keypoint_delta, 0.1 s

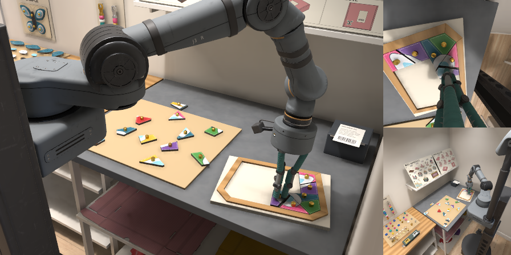R 238 628 749, -8 99 -7, 24 -5 -97, 11. Base. Camera 666, 1 50 86, 100 -1 0

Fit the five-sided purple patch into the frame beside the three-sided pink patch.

R503501498503500489498501510
